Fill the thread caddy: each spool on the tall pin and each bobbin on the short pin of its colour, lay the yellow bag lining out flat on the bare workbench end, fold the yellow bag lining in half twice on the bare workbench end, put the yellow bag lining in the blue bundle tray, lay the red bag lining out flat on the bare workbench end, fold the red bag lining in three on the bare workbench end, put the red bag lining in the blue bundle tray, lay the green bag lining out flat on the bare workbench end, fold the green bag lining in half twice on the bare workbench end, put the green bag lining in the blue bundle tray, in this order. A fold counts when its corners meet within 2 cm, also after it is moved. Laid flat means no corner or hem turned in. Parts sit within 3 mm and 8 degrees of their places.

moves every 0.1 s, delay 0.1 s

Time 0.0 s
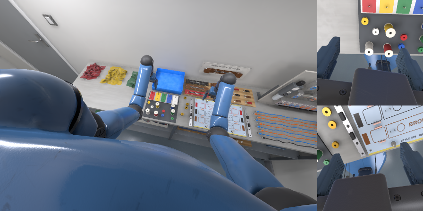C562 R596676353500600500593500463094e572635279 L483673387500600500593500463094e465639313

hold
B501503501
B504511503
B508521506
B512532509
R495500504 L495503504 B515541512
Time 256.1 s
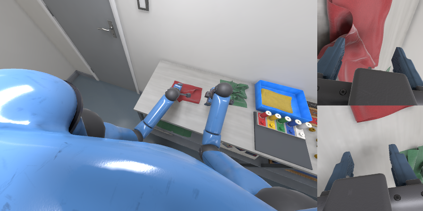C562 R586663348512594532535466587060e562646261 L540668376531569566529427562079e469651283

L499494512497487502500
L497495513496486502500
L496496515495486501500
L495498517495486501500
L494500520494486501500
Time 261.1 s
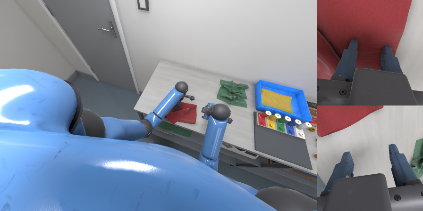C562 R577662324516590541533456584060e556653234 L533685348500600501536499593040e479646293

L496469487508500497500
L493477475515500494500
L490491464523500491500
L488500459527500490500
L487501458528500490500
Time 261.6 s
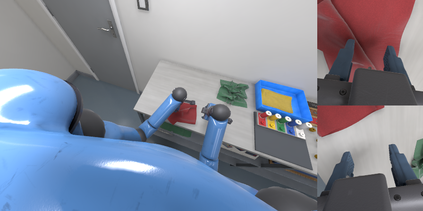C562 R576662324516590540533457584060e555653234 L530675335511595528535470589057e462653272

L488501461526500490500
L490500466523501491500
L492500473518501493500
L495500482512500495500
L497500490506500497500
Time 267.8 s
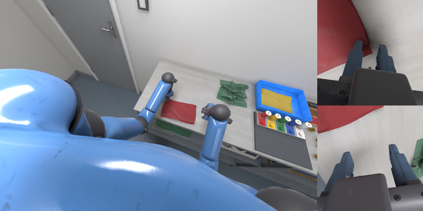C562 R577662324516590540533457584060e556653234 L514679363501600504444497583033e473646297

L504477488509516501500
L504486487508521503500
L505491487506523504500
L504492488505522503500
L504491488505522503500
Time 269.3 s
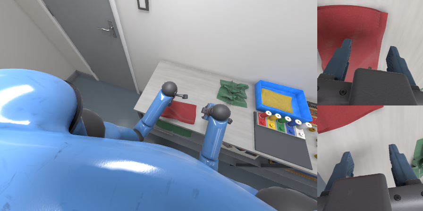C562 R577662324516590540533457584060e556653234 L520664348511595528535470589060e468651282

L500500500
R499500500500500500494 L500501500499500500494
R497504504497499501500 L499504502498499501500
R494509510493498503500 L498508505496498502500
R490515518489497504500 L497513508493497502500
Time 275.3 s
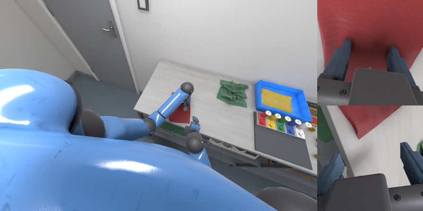C562 R555673308525573564527432568094e564647196 L542687347500600500594500465060e484644294

L497503493500541500500
L496503491500542500500
L496503489500542500500
L495503487500542501500
L494503485500542501500
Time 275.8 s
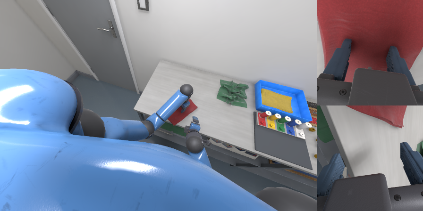C562 R555673308525573564527432568094e564647196 L540687343500600501542500409060e481646290

L494503485500540500500
L494503485500537500500
L495503487500532501500
L496503490500526501500
L496503493500518501500
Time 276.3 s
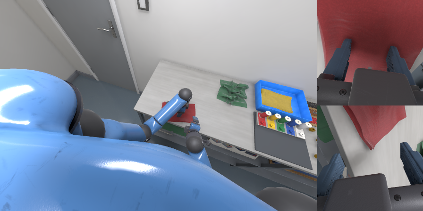C562 R555673308525573564527432568094e565647196 L538687336500600500477501403060e478648286

L497501495500512500500
L498493497500506500500
L497483498501502500534
R500499500 L490476498506501498500
L481475496512500495500
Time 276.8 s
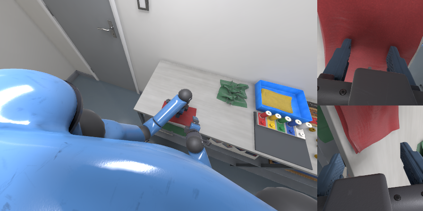C562 R555673307525573564527432568094e564647196 L536682333501600502462502407060e475649284

L470483493519499492500
L462491491525499491500
L458494491527500490500
L459493492526500490500
L465493493523500492500
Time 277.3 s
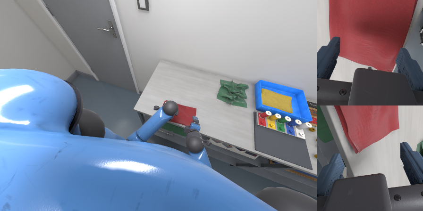C562 R555672308525573564527432568094e564647196 L518675330517589541467545417094e444652260

L472495494518500493500
L481497496513500495500
L488497497508500497500
L495499499504500499500
L498500500
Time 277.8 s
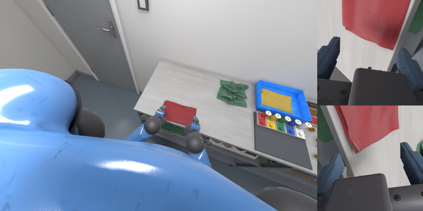C562 R555673308525573564527432568094e564647196 L506672327525573563473568432094e425647249

L500500500
hold
R500501500 L500501500
R500509500 L501509499501500499500
R500519500501500499500 L501519497
R499529500503500499500 L501530495502500499500
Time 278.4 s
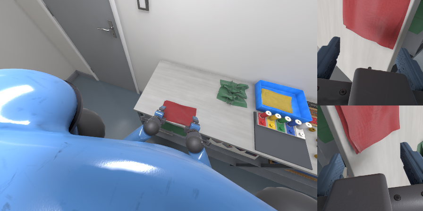C562 R555675308525573564527432568094e565647195 L506675327525573564473569433094e423646249

R499536500503500499500 L502536495503500499500
R500534500503500499500 L502534496503500499500
R500529500 L501529497
R499523500 L500523498
R499516499 L499517498500500500500
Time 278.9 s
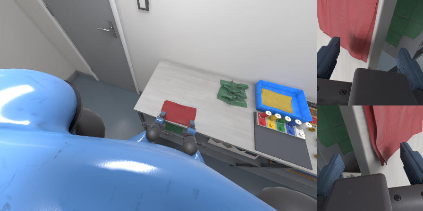C562 R555693308526570567525428565094e567646194 L507692325526570567474572435094e420645250

R498508494 L498509494
R496503488 L496502490
R494502483 L494502486
R493502481 L494502485
R494502483 L494502486
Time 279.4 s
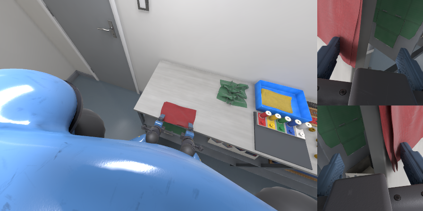C562 R552695303526569568525428564094e573644192 L505695320527569567475573436094e415643253

R495501487 L495500489
R498495494 L497494497
R501488503 L501488506
R507489518 L507489519
R511494530 L511494529
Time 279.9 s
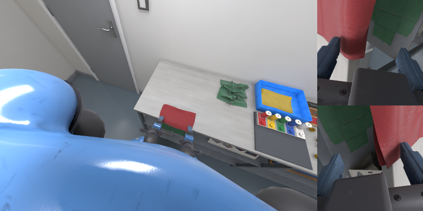C562 R551692300526570567525428565094e572644191 L504692319526570567474572435094e416643251

R511498528 L511497528
R508497520 L508497520
R504490509 L504490510
R500482501 L500482501
R498476495 L498476495
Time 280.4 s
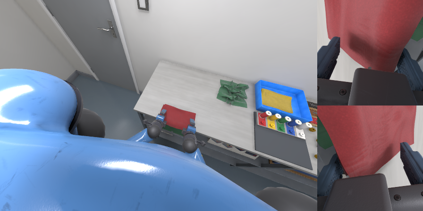C562 R556689311526570567526428565094e564647195 L508689329526570567474572435094e424646249

R497474493 L497474493
R498476496 L499477496
R500481500 L500482500
R501490502 L500489501
L500496501
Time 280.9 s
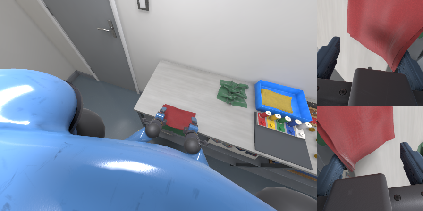C562 R555677309526570567525428565094e565647195 L508677328526570567474572435094e424646249

hold
hold
R500500499500500500460 L500501499500500500460
R499501499500500500460 L500502499500500500460
R498504497500500500460 L499504497500500500460
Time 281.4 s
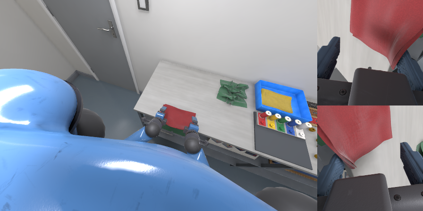C562 R555677309526570567526428565094e566647195 L508677328526570567474572435094e424646249

R498507494 L497506494
R497508492500500500460 L496508492
R497508492500500500460 L496509492500500500460
R497509492500500500460 L497509492500500500460
R497510491500500500460 L497510492500500500460
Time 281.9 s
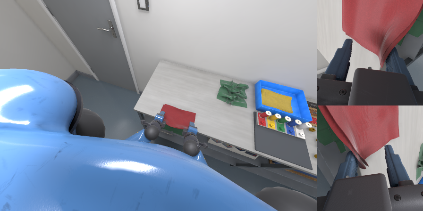C562 R554681306526570567526428565032e569645193 L506681324526570567474572435042e419645250

R497510491 L496510492500500500465
R497509492 L496509492
R497506495 L498505495
hold
L500500500
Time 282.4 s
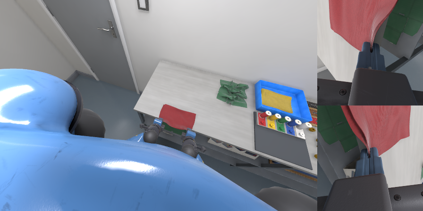C562 R552685302526569567525428565003e573644191 L505685321526570567474572435003e416643251

hold
hold
hold
R502490505 L502489505
R505477512 L505477511
R508464519 L508463519
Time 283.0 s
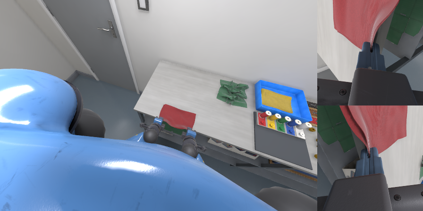C562 R553678305526570567525428565003e570645192 L506678324526570567474572435003e418644250

R511454526 L510454526
R515451532499500500500 L514451532499500501500
R519453537498500501500 L519453537498500501500
R523457541497500501500 L524458541496500501500
R527462545496500501500 L527463545496500502500
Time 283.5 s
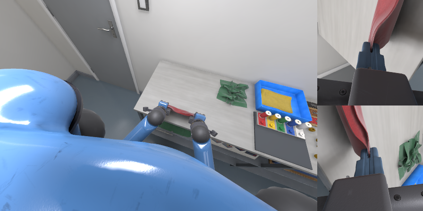C562 R562655322525572565526431567003e556652216 L515655341526572564474569433003e446653260

R530467547495500502500 L529467547496499502500
R531469548495501502500 L531469548495499502500
R531472549495501501500 L532472549495500502500
R531476551496500501500 L532475551496500501500
R531481553497500501500 L531481553497500501500
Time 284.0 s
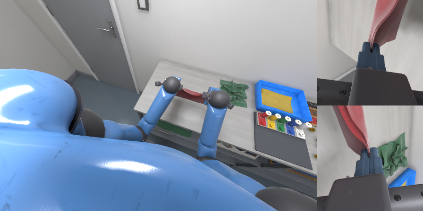C562 R581638352522579557529439574003e558648257 L533638371522579557471561426003e478647291

R531485555497500501500 L532485554498500501500
R531489556498500501500 L532489556498500500500
R531493556 L532493557499500500500
R531495557500500500500 L532495557499500500500
R531496557499500500500 L532496556
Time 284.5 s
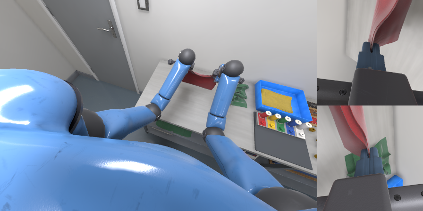C562 R597634380521581554529442576003e569632284 L549634399521582554470558424003e494628315

R529496553 L530496553500500500500
R525497549500500500500 L527497548500500500500
R520498538 L522498537
R513498526500500500500 L516498526500500499500
R506499514 L508499514
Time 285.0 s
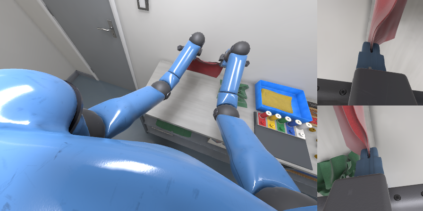C562 R610632403520583552530444577003e576611300 L562632422520583553470556423003e503604330

R501499505
hold
hold
L501500499
hold
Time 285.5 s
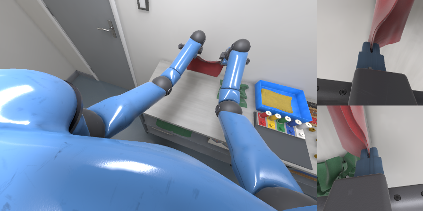C562 R611632405521582553530443577003e577610301 L563632424521582553470557423003e504603331

hold
R499501500 L501500499
hold
hold
R500499500
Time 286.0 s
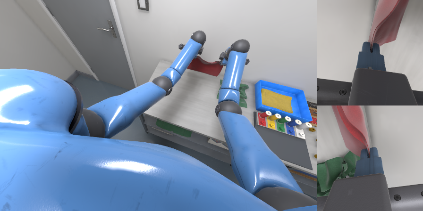C562 R611632405521582553530443577003e577610301 L564632423521582553470557423003e504603331

hold
hold
hold
hold
hold
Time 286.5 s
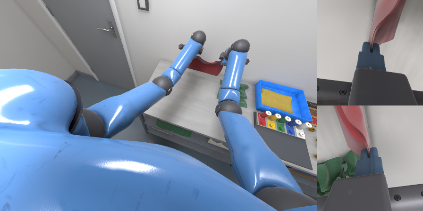C562 R611632405521582553530443577003e577610301 L564632423521582553470557423003e504603331

B500499500
B500495500
B501489500
B501482500
B501475500
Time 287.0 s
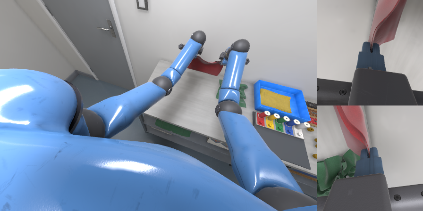C562 R611632405521582553530443577003e578610301 L564632423521582553470557423003e505603331

B501469500
B502463501
B502458501
B502453501
B502449500
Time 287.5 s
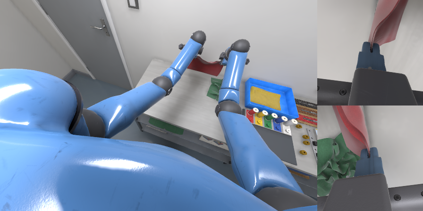C562 R611632405521582553530443577003e577610301 L564632423521582553470557423003e504603331

B503445500
B503441501
B503437501
B502435501
B503434500
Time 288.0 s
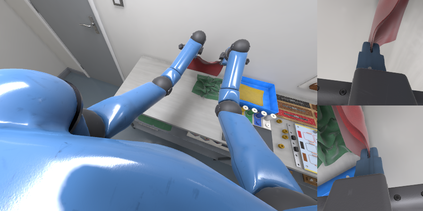C562 R611632405521582553530443577003e577610301 L564632423521582553470557423003e504603331

B503433500
L500499500 B503432501
B503432501
B503433501
B503435501
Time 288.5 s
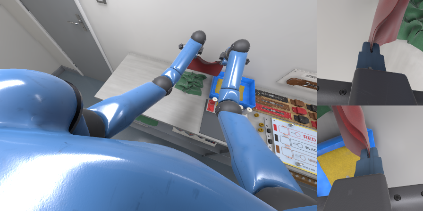C562 R611632405521582553530443577003e576610301 L564632424521582553470557423003e504603331

B503437501
B502439500
B502442500
B502446501
B503451501
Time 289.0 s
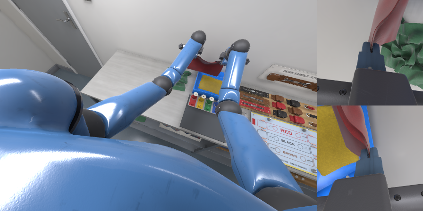C562 R610632405521582553530443577003e576610302 L564632424521582553470557423003e503603331

B502456500
B502461500
B501466501
B501472501
B501478500
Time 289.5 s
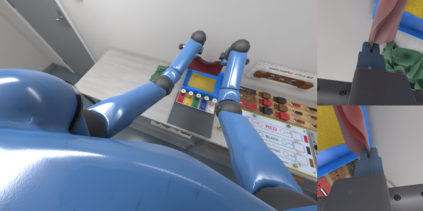C562 R610633405520582553530443577003e576610302 L563632424520582553470557423003e503603331

B501485499
B500492500
hold
hold
hold
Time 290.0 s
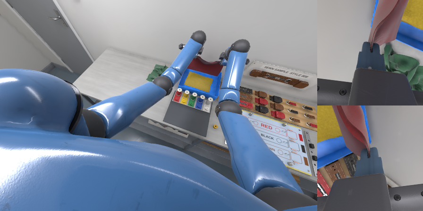C562 R611632405521582553530443577003e577610301 L564632424521582553470557423003e504603331

hold
hold
hold
hold
hold
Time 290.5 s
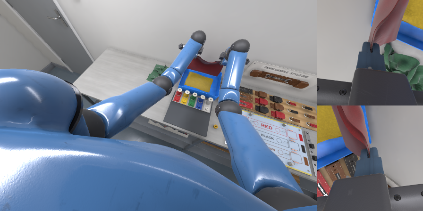C562 R610632405521582553530443577003e576610301 L564632424521582553470557423003e504603331

hold
hold
R505508506499500501500 L505508506502500499500
R510518512497501501500 L511518512504501499500
R512527512496501501500 L512529513504501499500
